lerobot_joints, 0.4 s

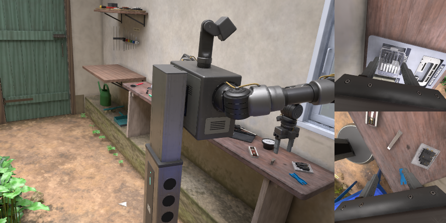R joints 104 23 -112 120 -69 3 96, 440 -160 926, 0 0 -100, 100 -1 0, 68. L joints 95 67 -122 59 -66 15 6, 447 695 851, 0 1 -100, -98 -20 0, 60. Torso joints 733. Base. Camera -533 -1081 1516, 34 88 -33, 94 -34 6
{"right_j1.pos": 103.5, "right_j2.pos": 22.8, "right_j3.pos": -111.9, "right_j4.pos": 120.1, "right_j5.pos": -69.5, "right_j6.pos": 2.8, "right_j7.pos": 96.1, "right_grip.pos": 62, "left_j1.pos": 94.6, "left_j2.pos": 67.2, "left_j3.pos": -122.1, "left_j4.pos": 59.3, "left_j5.pos": -66.3, "left_j6.pos": 14.9, "left_j7.pos": 6.4, "left_grip.pos": 55, "t1.pos": 733.3, "forward.pos": 0.0, "left.pos": 0.0, "turn_left.pos": 0.0}

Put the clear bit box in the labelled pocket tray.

{"right_j1.pos": 103.5, "right_j2.pos": 22.8, "right_j3.pos": -111.9, "right_j4.pos": 120.1, "right_j5.pos": -69.5, "right_j6.pos": 2.8, "right_j7.pos": 96.1, "right_grip.pos": 62, "left_j1.pos": 93.1, "left_j2.pos": 67.0, "left_j3.pos": -121.8, "left_j4.pos": 59.1, "left_j5.pos": -65.0, "left_j6.pos": 15.0, "left_j7.pos": 6.7, "left_grip.pos": 49, "t1.pos": 733.3, "forward.pos": 0.2, "left.pos": 0.0, "turn_left.pos": 0.0}
